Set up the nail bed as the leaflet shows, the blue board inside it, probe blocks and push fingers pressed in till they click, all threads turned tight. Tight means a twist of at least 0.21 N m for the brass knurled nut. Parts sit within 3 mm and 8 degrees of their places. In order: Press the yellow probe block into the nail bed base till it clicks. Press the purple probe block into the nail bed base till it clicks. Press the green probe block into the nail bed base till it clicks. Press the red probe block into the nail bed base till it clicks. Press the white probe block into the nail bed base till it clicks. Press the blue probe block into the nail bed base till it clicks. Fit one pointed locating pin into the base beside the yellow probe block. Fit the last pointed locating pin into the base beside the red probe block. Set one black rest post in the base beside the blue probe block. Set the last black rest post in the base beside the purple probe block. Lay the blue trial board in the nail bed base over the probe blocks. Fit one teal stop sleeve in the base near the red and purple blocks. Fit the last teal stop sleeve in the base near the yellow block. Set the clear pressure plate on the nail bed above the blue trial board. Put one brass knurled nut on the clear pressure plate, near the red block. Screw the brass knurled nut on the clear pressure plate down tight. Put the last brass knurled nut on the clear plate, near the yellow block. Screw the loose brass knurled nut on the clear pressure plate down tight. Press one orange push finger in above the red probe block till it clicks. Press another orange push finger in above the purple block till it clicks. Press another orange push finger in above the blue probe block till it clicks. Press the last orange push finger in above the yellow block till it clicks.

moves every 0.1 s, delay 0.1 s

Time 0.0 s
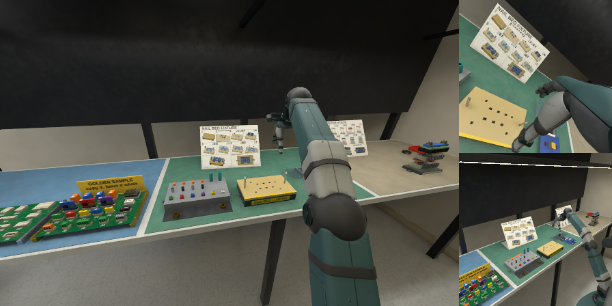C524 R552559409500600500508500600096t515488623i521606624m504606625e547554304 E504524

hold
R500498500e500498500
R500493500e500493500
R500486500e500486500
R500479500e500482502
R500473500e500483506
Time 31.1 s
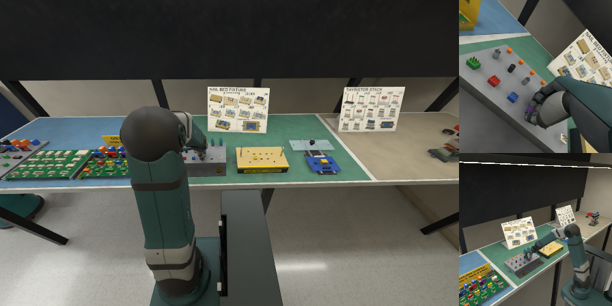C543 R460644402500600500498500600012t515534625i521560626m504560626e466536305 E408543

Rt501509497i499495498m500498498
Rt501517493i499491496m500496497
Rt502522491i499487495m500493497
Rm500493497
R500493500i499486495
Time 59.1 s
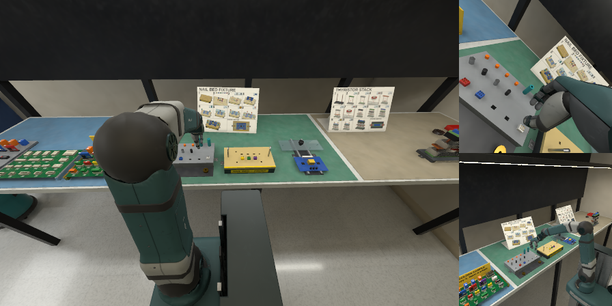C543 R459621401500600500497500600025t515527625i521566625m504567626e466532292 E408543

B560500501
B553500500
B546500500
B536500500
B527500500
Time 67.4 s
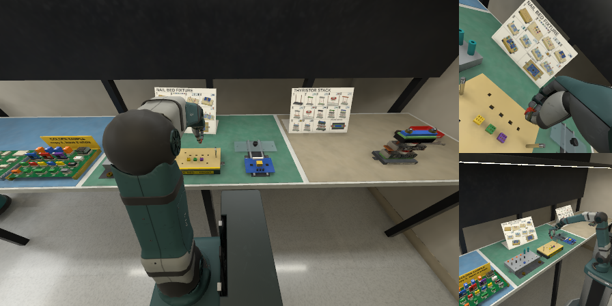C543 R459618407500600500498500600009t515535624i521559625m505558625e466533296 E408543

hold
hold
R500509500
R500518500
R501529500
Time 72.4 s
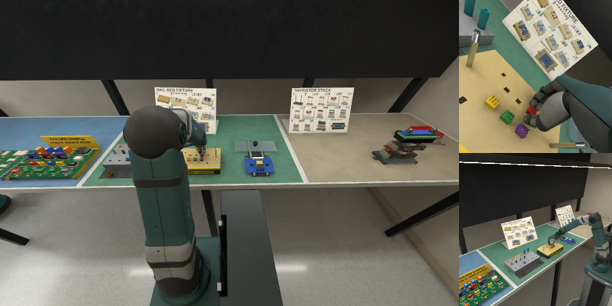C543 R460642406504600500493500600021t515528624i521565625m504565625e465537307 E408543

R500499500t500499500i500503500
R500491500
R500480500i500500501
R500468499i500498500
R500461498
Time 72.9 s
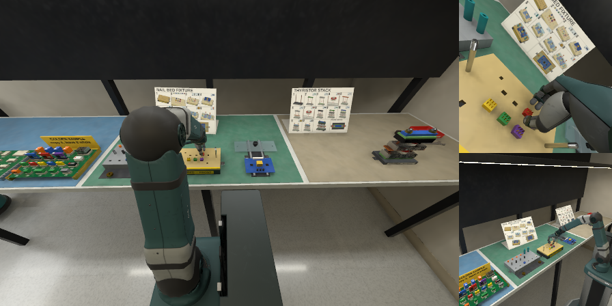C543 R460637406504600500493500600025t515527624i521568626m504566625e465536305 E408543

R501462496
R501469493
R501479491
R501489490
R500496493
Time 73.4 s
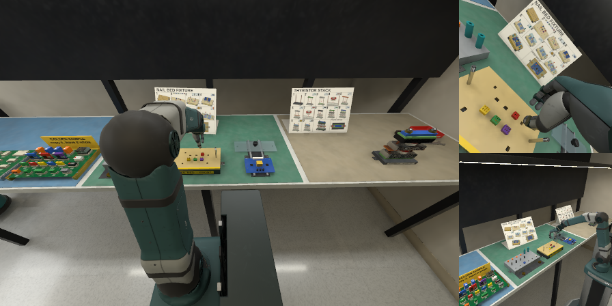C543 R460621403504600500493500600025t515527624i521566625m504566625e466533295 E408543

hold
R500500500
hold
hold
B506500500
B518500500
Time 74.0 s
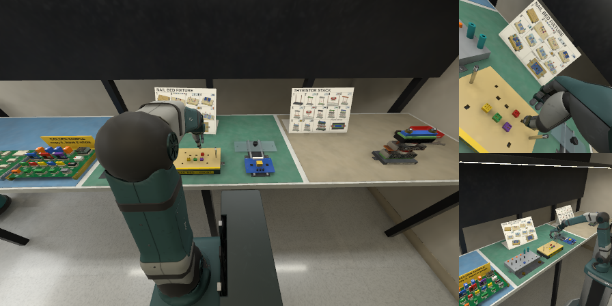C543 R460621402504600500493500600025t515527624i521566625m504566625e466532293 E408543

B532500499
B544500499
B553500499
B560500499
B565500498
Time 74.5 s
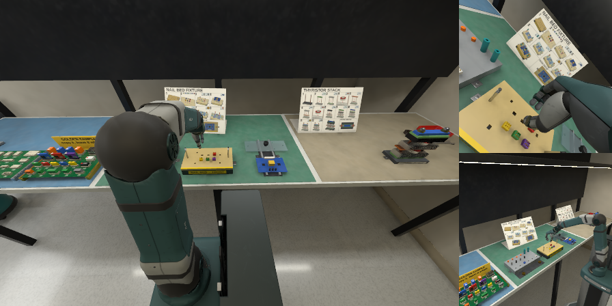C543 R460621402504600500493500600025t515527624i521566625m504566625e469532293 E408543

B567500498
B566500498
B562500499
B555500499
B546500499
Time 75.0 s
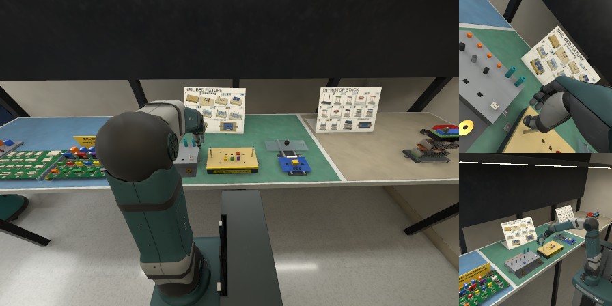C543 R460621402504600500493500600025t515527624i521566625m504566625e469532293 E408543

B535500499
B522500500
hold
hold
hold
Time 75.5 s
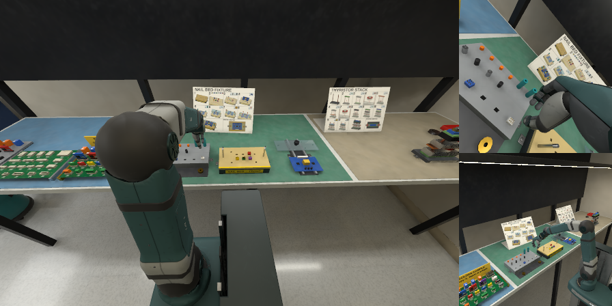C543 R460621402504600500493500600025t515527624i521566625m504566625e466532293 E408543

hold
R499502500
R500510500500501501500
R500520499500502501500
R499531499500503502500
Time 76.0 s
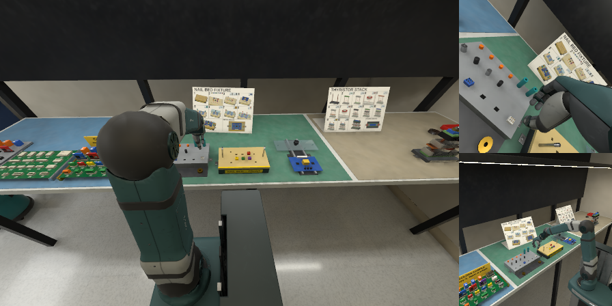C543 R460623402503600500494500600025t515527624i521566625m504566625e466532293 E408543

R499538499500503502500
R500539499500503502500
R500534499
R500524500
R500516500
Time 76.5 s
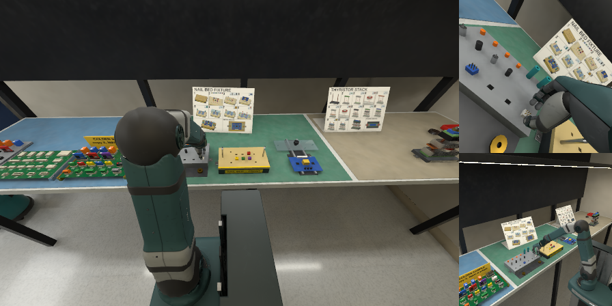C543 R460641401500600500498500600025t515527624i521566625m504566625e466535302 E408543

R500508500
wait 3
R500500500
hold
hold
Rt500505500i500496500m500496500
hold
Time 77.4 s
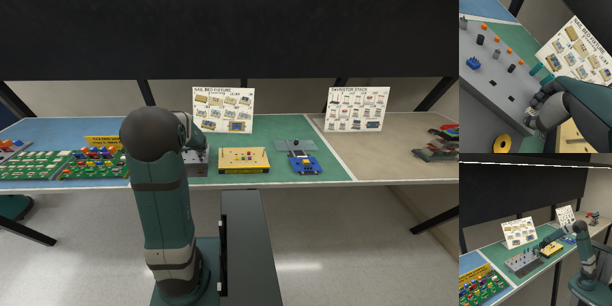C543 R460644401500600500498500600024t515527624i521566625m504566625e466536304 E408543

Ri500496500m500496500
Rt500504500i500496500m500496500
Rt500504500i500496500m500496500
Rt500504500i500496500m500495500
Rt500499500i499500500m500498500
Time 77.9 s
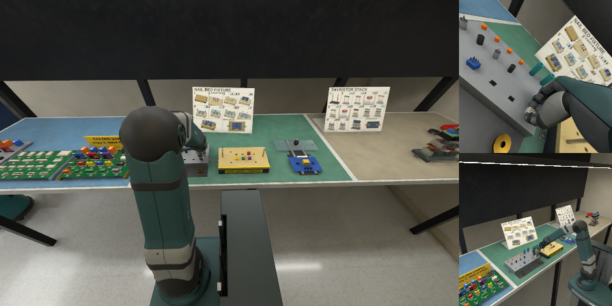C543 R460644401500600500498500600012t515533625i521560625m504560625e466536304 E408543

Rt501507498i500496499m500499499
Rt501516495i500491497m500497498
Rt502521492i500487495m500495497
R500494500m500494497
R500483500t502519493i499486495m501492497
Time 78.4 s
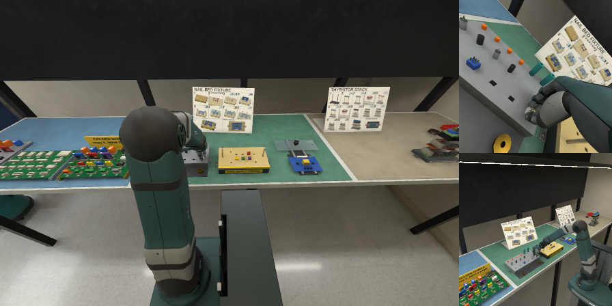C543 R460644401500600500498500600009t515536624i522559625m504560625e466536304 E408543

R500468500
R499455501
R499451504
R498455507
R498467510
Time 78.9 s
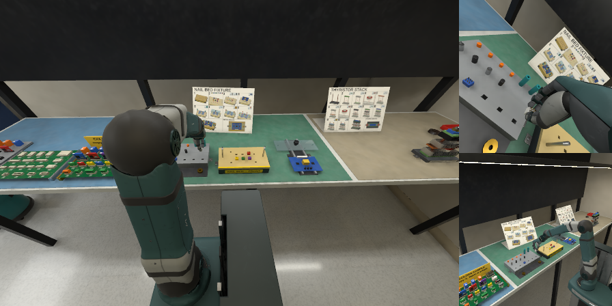C543 R460625403500600500498500600009t515535624i522558625m505559625e466533296 E408543

R497480512500499500500
R498490510
R499496506
hold
hold
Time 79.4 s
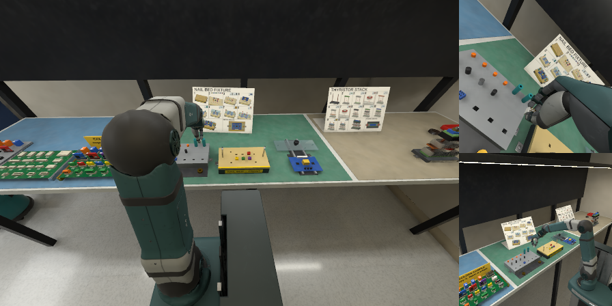C543 R459617407500600500497500600009t515535624i522558625m505559625e466533295 E408543

hold
B497500500
B488500500
B474500500
B460500499
B448500499
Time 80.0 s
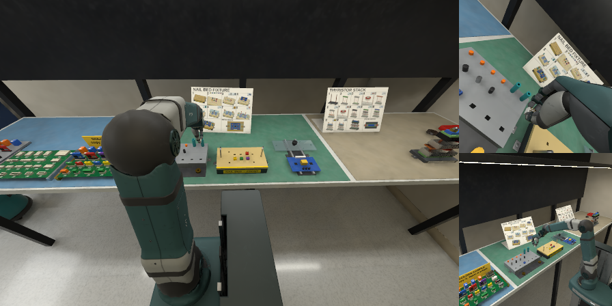C543 R459617407501600500497500600009t515535624i522558625m505559625e467533296 E408543

B441500500
B436500500
B435500499
B437500499
B444500500
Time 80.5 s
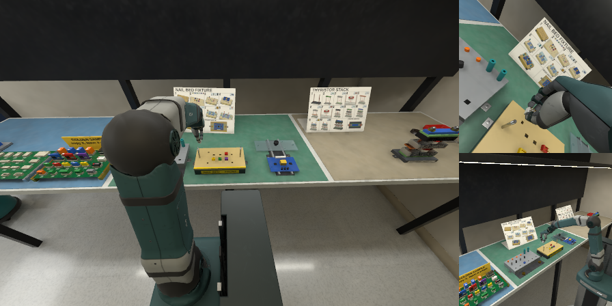C543 R459617407500600500497500600009t515535624i522558625m505559625e466533296 E408543

Rt503519493 B453500500
B464500500
B477500499
hold
hold
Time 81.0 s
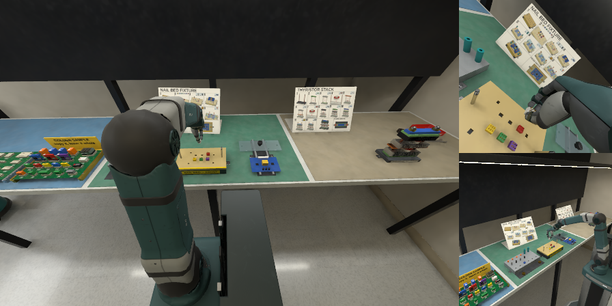C543 R458617407500600500497500600009t516535624i522558625m505559625e465533295 E408543

hold
hold
hold
hold
R499509500
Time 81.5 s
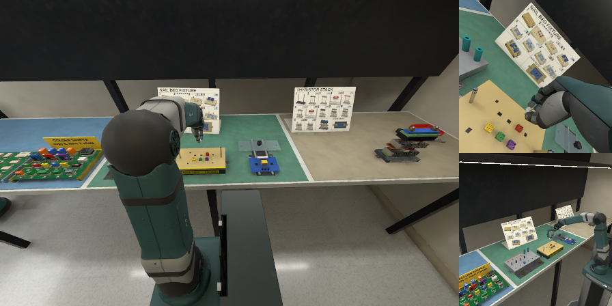C543 R459617407500600500497500600009t516535624i522558625m505559625e465533296 E408543

R499518500
R499529500
R498534500
R498534499
R499529499
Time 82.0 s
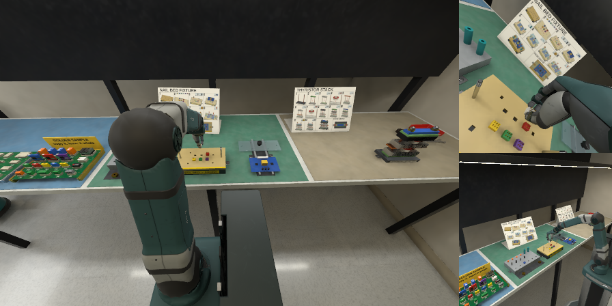C543 R458628407500600500497500600009t516535624i522558625m505559625e465534300 E408543

R499521500
R499515500
R500508500
hold
hold
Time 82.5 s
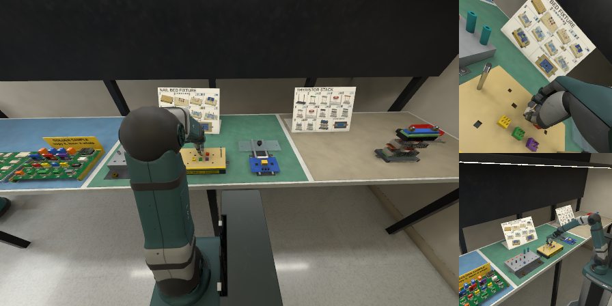C543 R458638407500600500497500600009t516535624i522558625m505559625e465536305 E408543

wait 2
R501500500
R501501500
R501502500
R501503500
R500503500
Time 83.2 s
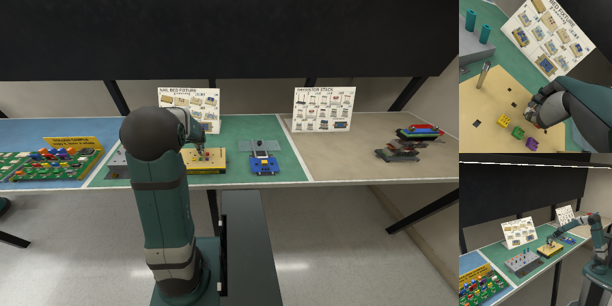C543 R458638407500600500497500600009t516535624i522558625m505559625e465536305 E408543

R500503500
R500503500
R500503500
hold
R500501500t504519493i498486494
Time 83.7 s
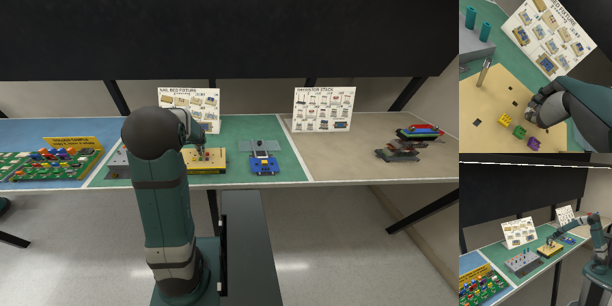C543 R458640407500600500497500600009t516535624i522558625m505559625e465537306 E408543

hold
hold
hold
R500504499
R500509499
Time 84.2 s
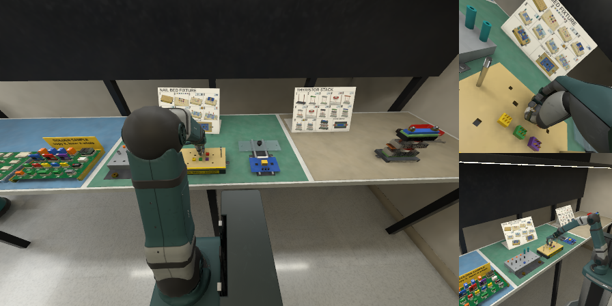C543 R458640407500600500497500600008t517535624i521558625m505558625e465537306 E408543

R499510499
R499511499
hold
Rt501520493i499488496m500495498
R500507499
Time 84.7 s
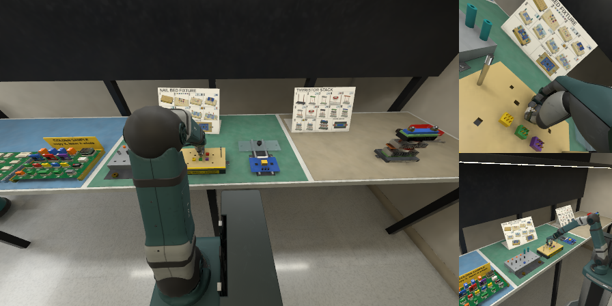C543 R458642407500600501497499600008t517535624i521558625m505558624e465537308 E408543

R500504499
R500502499
R500501499
R500501500
R500501500
hold
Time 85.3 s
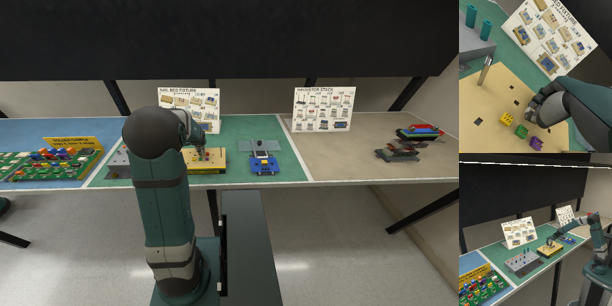C543 R458641407500600501497499600009t516534624i521559626m504559625e465537307 E408543

hold
Rt500510497i499493498m500497499
Rt500499500i500499500m500499500
Rt500498500i500502500m500502500
Rt500496500i500504500m500504500
Rt500494500i500507500m500507500
Ri500506500
Rt499497500
Ri500501500
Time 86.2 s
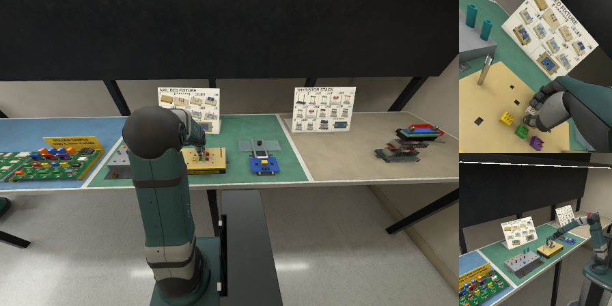C543 R458642407500600500497500600023t516528624i521566626m504566625e465537307 E408543

R500494500
R500485500
R500474499
R500464498
R500461496
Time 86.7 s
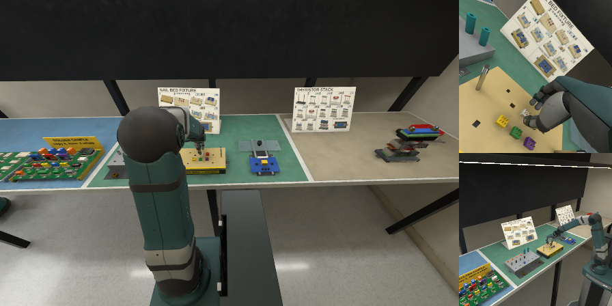C543 R458634406500600500497500600024t515527624i521567626m504566625e465536304 E408543

R500465492
R500475489
R501485487
R501494490
hold
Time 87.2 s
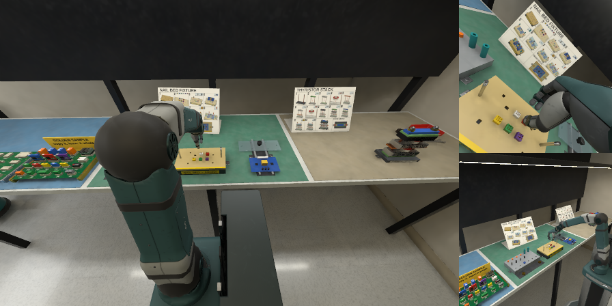C543 R458621402500600501497499600024t515527624i521567626m504566625e466532293 E408543

hold
hold
B502500500
B509500500
B520500500
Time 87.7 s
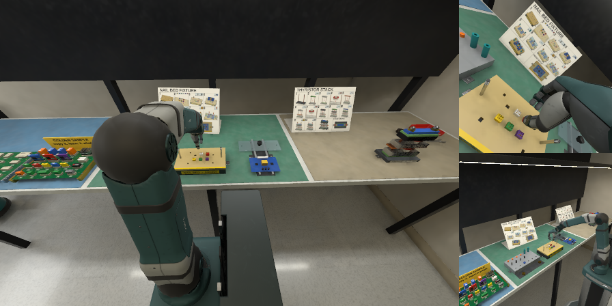C543 R458621401500600500497500600024t515527624i521567626m504566625e466532292 E408543

B531500500
B541500501
B550500501
B557500501
B564500501
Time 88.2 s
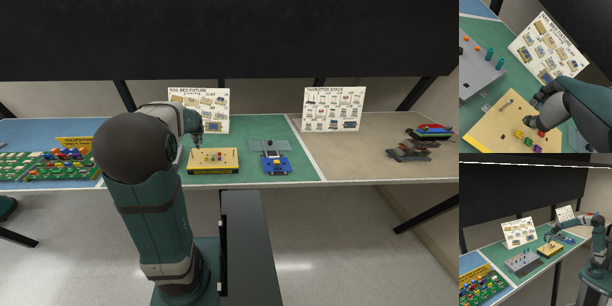C543 R458621401500600500497500600024t515527624i521567626m504566625e468532292 E408543

B568500501
B571500501
B571500501
B571500501
B569500500
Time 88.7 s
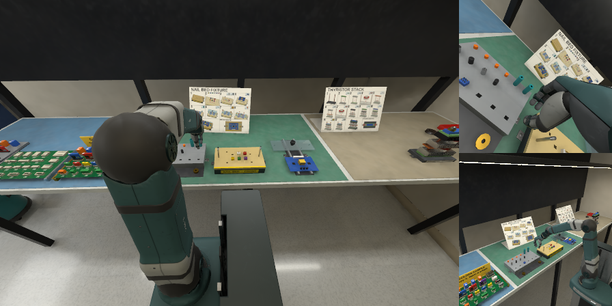C543 R458621401500600500497500600024t515527624i521567626m504566625e469532292 E408543

B565500500
B559500501
B551500501
B543500501
B534500500
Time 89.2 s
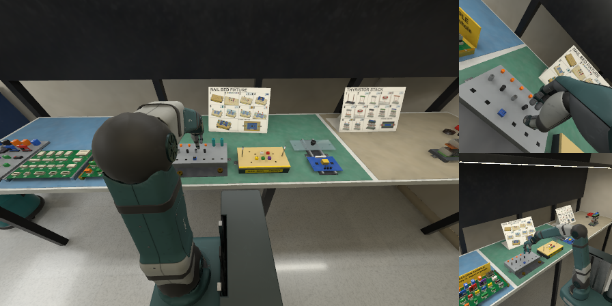C543 R459621401500600500497500600024t515527624i521567626m504566625e468532292 E408543

B523500500
B512500500
hold
hold
hold
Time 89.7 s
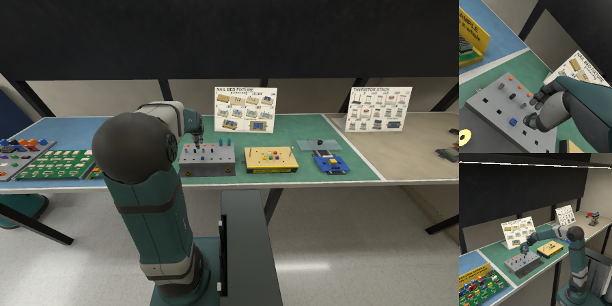C543 R459621401500600500497500600024t515527624i521567626m504566625e466532292 E408543

hold
R501510500
R502521501
R503532501500501500500
R503539501
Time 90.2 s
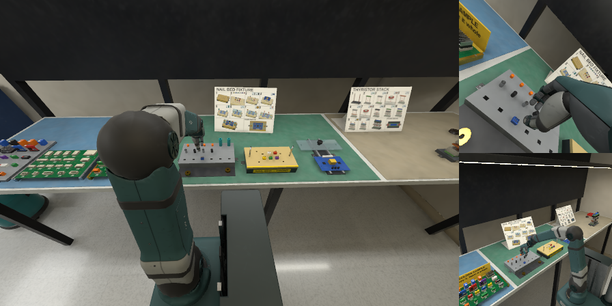C543 R459626401500600500497500600024t515527624i521567626m504566625e466532294 E408543

R503538501500501500500
R502533501
R501525500
R500517499
R500509499
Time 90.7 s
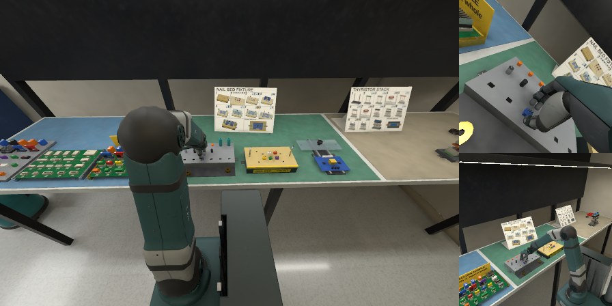C543 R460643402500600500498500600024t515527624i521567626m504566625e466535303 E408543

R500503500
hold
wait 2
Rt500505500i500494500m500495500
hold
Rt500505500i500493500m500495500
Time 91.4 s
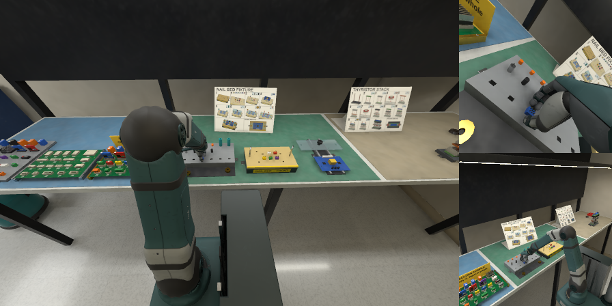C543 R460644402500600500498500600022t515528624i521565626m504565625e466536304 E408543

Rt500504500i500493500m500495500
Rt500504500i500493500m500495500
Rt500499500i500498499m500495500
Rt500505498i499495498m500499499
Rt501514495i499490496m500497498
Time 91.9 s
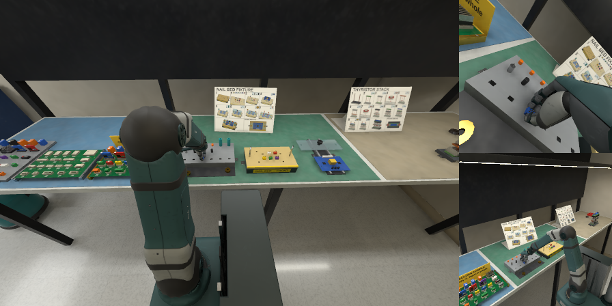C543 R460644402500600500498500600011t515532625i521558626m504558626e466536304 E408543

Rt502522492i499486495m500496497
Rt502522492i499485494m500494497
R500494500
R500482500t503520493
R500468500
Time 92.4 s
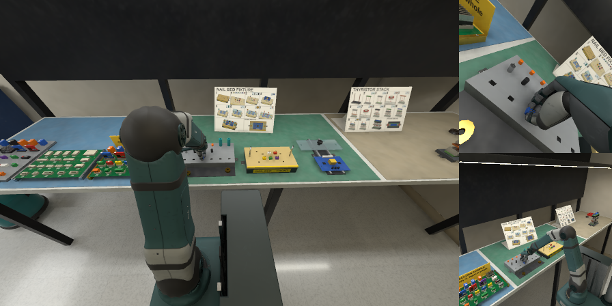C543 R460644401500600500498500600009t515534624i521557626m504558625e466536304 E408543

R500455501
R499452503
R499455506
R498466510
R498479512
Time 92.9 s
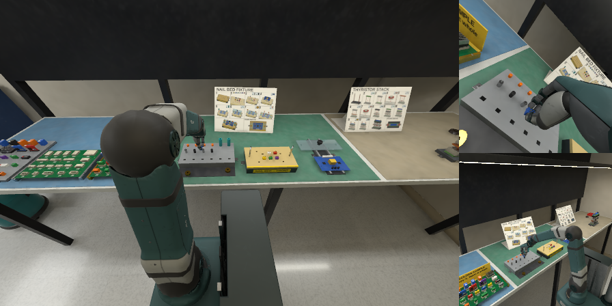C543 R460623403500600500498500600009t515534624i521557626m504558625e466533294 E408543

R498491510
R499497505
hold
hold
hold
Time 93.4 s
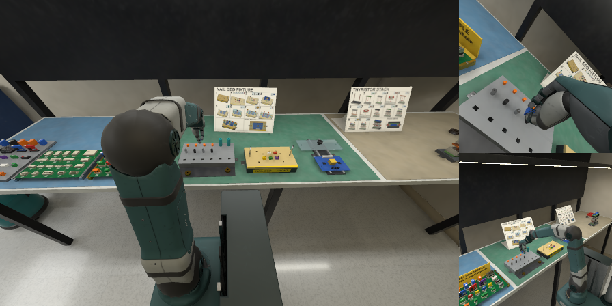C543 R459617406500600500498500600009t515534624i521557626m504558625e466533295 E408543

B498500500
B490500500
B479500500
R502499500500500500500 B467500500
B457500501
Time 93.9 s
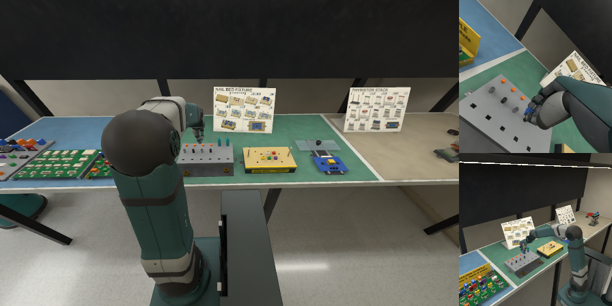C543 R460618406500600500498500600009t515534624i521557626m504558625e467533295 E408543

B448500501
B441500501
B435500500
B432500500
B430500500
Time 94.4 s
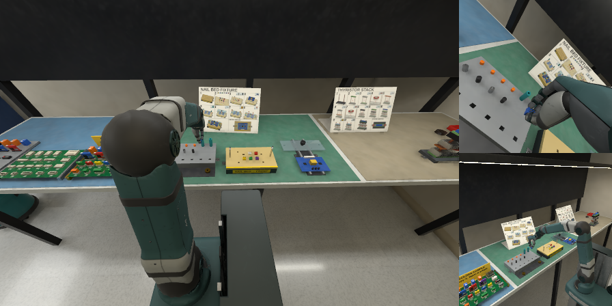C543 R459617406500600500498500600009t515534624i521557626m504558625e466533295 E408543

B430500501
B431500501
B436500501
B442500500
B451500500
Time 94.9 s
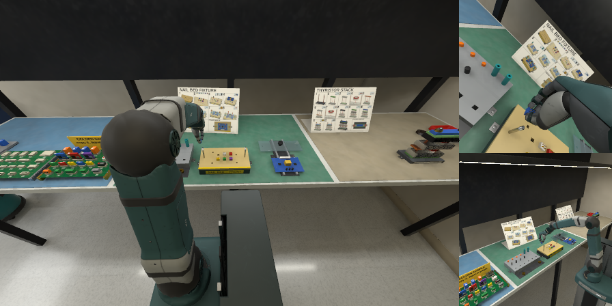C543 R459617406500600500498500600009t515534624i521557626m504558625e465533295 E408543

B460500500
B470500501
B481500501
hold
hold
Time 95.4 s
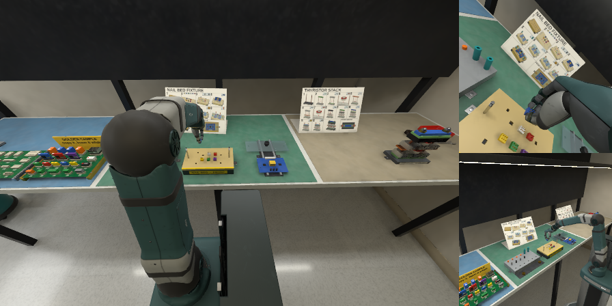C543 R459617406500600500498500600009t515534624i521557626m504558625e465533295 E408543

hold
hold
R501501500
R500509500
R500518500
